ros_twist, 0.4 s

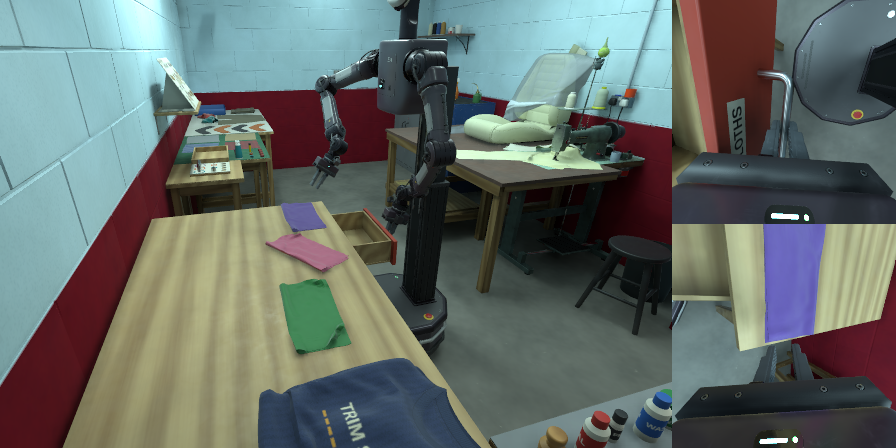R 409 -135 895, 57 6 -82, 82 9 57, 22. L 133 100 703, 34 0 -94, -94 0 -34, 12. Base. Camera 788 1480 1463, -26 -87 -42, -96 29 0

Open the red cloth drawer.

right_twist: {linear: {x: 0.000, y: 0.000, z: 0.000}, angular: {x: 0.00, y: 0.00, z: 0.00}}
right_gripper: {position: 0.022}
left_twist: {linear: {x: -0.025, y: 0.000, z: 0.000}, angular: {x: -0.01, y: 0.02, z: -0.02}}
left_gripper: {position: 0.000}
cmd_vel: {linear: {x: 0.000, y: 0.000}, angular: {z: 0.000}}
